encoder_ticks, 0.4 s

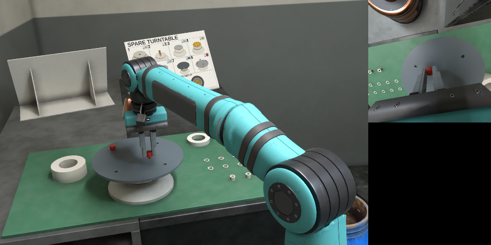R joints -14 6 81 0 93 22, 694 155 158, 0 0 -100, 15 99 0, 15. Camera -316 416 701, 86 -31 -41, -37 -93 -5
1890,2113,2967,2045,3110,2302,15

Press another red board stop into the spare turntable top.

1809,2156,2915,2049,3119,2383,0
